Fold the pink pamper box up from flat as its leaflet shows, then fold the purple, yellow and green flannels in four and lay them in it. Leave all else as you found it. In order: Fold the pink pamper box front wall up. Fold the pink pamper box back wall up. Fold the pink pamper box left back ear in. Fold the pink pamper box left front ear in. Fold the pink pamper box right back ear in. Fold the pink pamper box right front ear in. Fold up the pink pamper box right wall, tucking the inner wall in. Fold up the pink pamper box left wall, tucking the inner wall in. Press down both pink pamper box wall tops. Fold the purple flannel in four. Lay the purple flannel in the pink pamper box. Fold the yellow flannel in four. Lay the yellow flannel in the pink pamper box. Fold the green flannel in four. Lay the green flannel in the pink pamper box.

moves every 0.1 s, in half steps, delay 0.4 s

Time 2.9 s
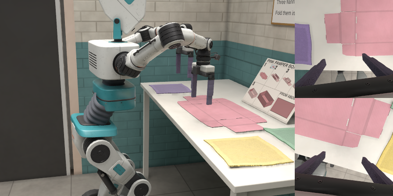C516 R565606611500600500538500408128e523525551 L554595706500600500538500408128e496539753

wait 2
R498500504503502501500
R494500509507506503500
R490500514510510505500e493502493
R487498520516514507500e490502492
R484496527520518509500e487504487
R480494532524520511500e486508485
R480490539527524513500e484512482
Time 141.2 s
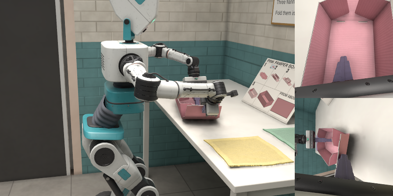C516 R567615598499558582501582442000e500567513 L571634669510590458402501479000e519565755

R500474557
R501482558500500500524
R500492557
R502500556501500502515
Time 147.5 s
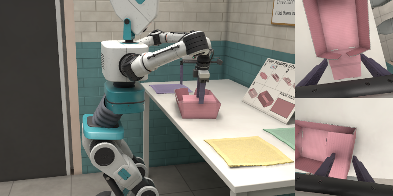C516 R568613635501598520502520402061e546532551 L567608705499600500400499499115e514545758

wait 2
R499506498510500501503 L502510499
R498506497522500501505 L501518497
R497506495527502502500e473534442 L501518494502500499500
R498504497529502501500 L501516497
R498504497527500502500 L500516500
R498502497524500501500 L500514500500500500490
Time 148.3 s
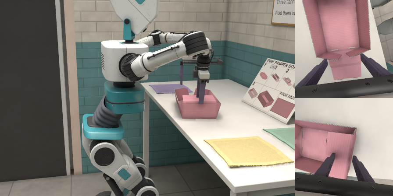C516 R568613635501597523502523403061e545534549 L567609705499600500400499499115e514545758

R499502498514500500500 L500510500
R499502498504500500503 L500508500499500498479
L500510500
L500508500500500500490
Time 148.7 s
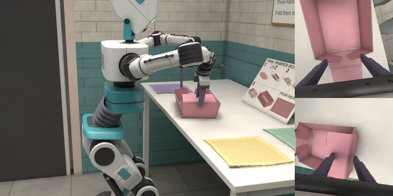C516 R567614635500589546500546411066e537544534 L567613705500600500400500499115e514547758

L499510498
L500510500500500500492
L500512500
L500510500
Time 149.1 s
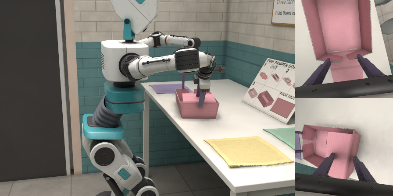C516 R567614634500587550500550413069e536545533 L567614705500600500400500499085e514548758

L500512500
hold
R501502502
hold
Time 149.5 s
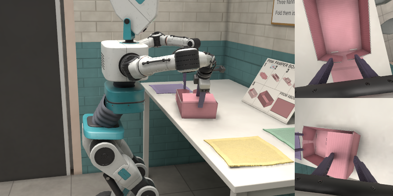C516 R567614634500587550500550413069e536545533 L567615705501600500400501499075e514548758

hold
L500512500499500503491
hold
hold
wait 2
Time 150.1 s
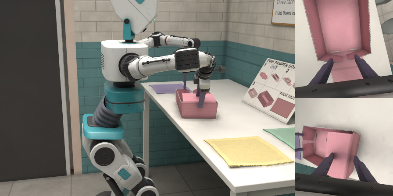C516 R567614634500587549500549413069e537545533 L567615705501600501400501499075e514548758

hold
hold
hold
R500508504488500500500
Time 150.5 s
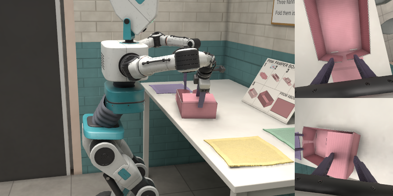C516 R567614634500587549500549413069e537545533 L567616705500600501400500499065e515548758

R501514509477500500497
R501516509469500500500
R500514504469500500500
R501508502481500500500e520472539
R503504501496500500497e504486514
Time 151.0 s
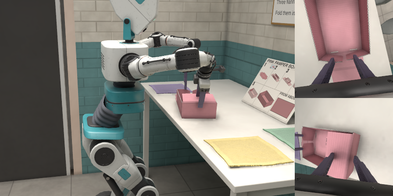C516 R567614635500588547500547412069e538544535 L567616705500600501400500499065e514548758

R502504499500500500500e499496503
hold
hold
hold
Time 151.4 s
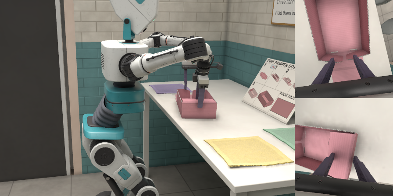C516 R567617636500596529500529404066e545537546 L567616705500600500400500499066e514548758

R500506500484500501500
R501512502468500501495
R501518502462500500500
R501520497465500501487
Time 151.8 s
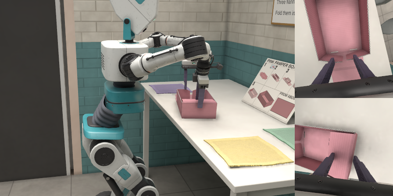C516 R567617636500596529500529404066e545536546 L567616705500600500400500499065e514548758

R501522494477500500500
R500524493488500500477
R500526488
R499526491
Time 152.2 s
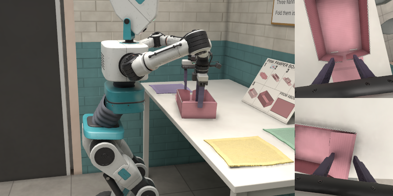C516 R567619636500599510501510401066e550531559 L567616705500600500400500499065e515548758

R500516493
R501506497
hold
hold
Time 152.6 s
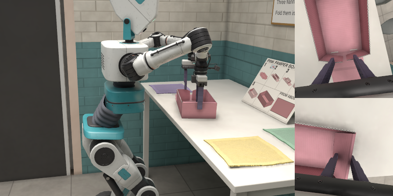C516 R567623634500600499500499400042e552530566 L567616705500600500400500499065e514548758

R501508494500500500494
R502514492
R501516490
R501514490
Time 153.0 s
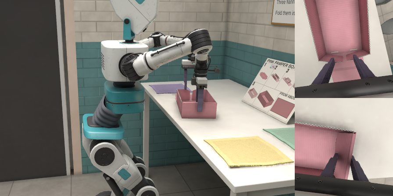C516 R567625633500600499500499400042e552531565 L567616705500600500400500499065e514548758

R500510488500500500494
R501508490
R500504493498500501494
hold
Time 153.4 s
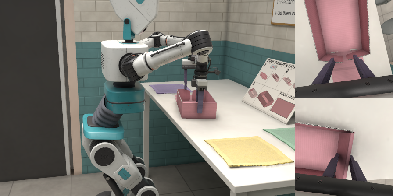C516 R567628631500600499500499400036e552533563 L567616705500600500400500499066e514548758

R501502497498500501494
Re499494506
R501502497497500499494 Le498496501
hold
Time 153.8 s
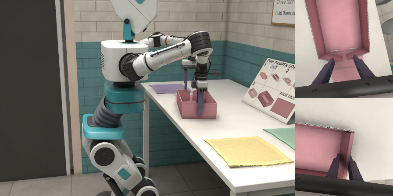C516 R567628630500600500500500400025e552533562 L567616705500600500400500499066e515548758

R502502499497500499494
hold
R502502499497500499504
hold
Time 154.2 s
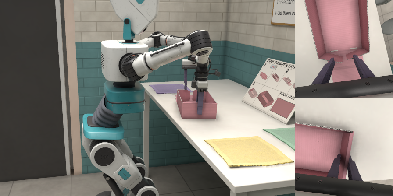C516 R567628630500600500500500400021e552532562 L567616705500600500400500499066e514547758

hold
R500502500496500500504
hold
hold
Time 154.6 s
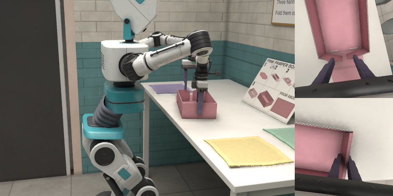C516 R567628630500600501500501400020e552532562 L567616705500600500400500499066e514547758

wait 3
R501502502500500500500
R501502502504500500500
R502502499507500500492
R501502502509500499500
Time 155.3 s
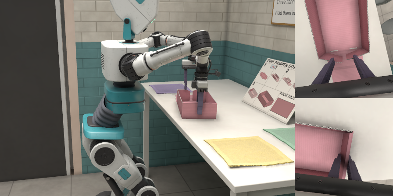C516 R567628630500600501500501400020e552532562 L567616705500600500400500499066e514547758

R502502499
R502502499503498501500
R502502499500498500494
R500502500500500500494
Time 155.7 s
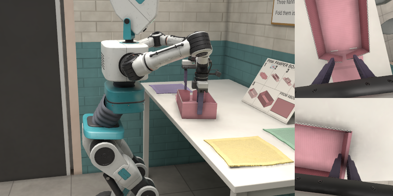C516 R567628630500600505500505400017e551533559 L567616705500600500400500499066e514547758

hold
R501502502
hold
hold
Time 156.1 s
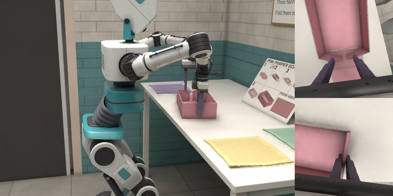C516 R567628629500600507501507400013e550534556 L567616705500600500400500499065e514547758

R501502502496500500500
R500502500491500501500
R502502499488500500500
R502502499488500500492
hold
R500502500497498499497
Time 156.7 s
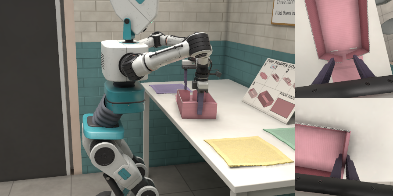C516 R567628629500600505500505400012e551534558 L567616705500600500400500499066e514547758

hold
R501502502497500499497
hold
R501502502497498499504
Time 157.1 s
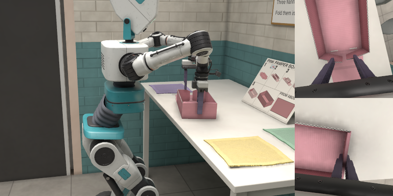C516 R567628629499600500500500400009e552533561 L567616705500600500400500499066e514547758

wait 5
R501506502499500498506
R501508502
R501512502
R501516502
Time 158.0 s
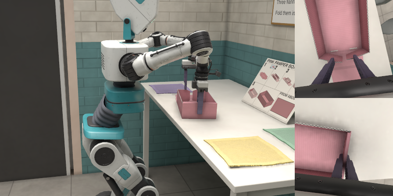C516 R567628629499600499500499400009e552533561 L567616705500600500400500499066e514547758

R501518502
R500520500
R500520500498498501506
hold
R500520500498500501500
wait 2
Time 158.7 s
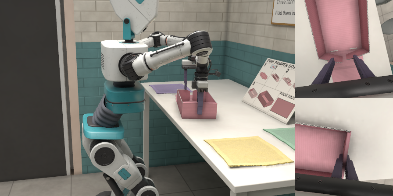C516 R567629629500600499500499400010e552533561 L567616705500600500400500499066e515547758

hold
hold
R500510500498500501504
R500504500498500501513
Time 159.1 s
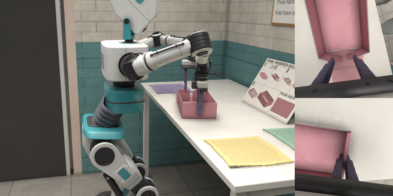C516 R567629629500600499500499400009e552533562 L567616705500600500400500499066e515548758

R500502500
hold
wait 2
R501500502
hold
